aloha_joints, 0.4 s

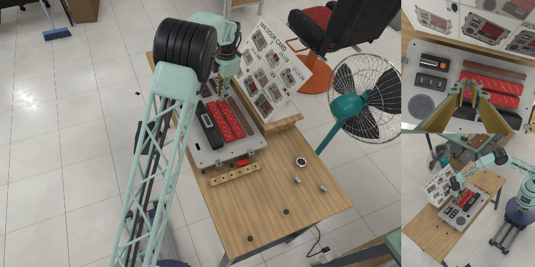R joints 40 45 77 -1 58 45, 724 -587 129, -2 0 -100, -99 -10 2, 16. Torso joints 30. Base. Camera -38 -177 1036, 53 -21 -82, -36 -93 0
[0.697, 0.791, 1.351, -0.018, 1.014, 0.786, 0.09, 0.030, 0.000, 0.000, 0.000]

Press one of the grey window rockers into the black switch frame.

[0.612, 0.888, 1.140, -0.006, 1.112, 0.927, 0.04, 0.030, 0.000, 0.000, 0.000]
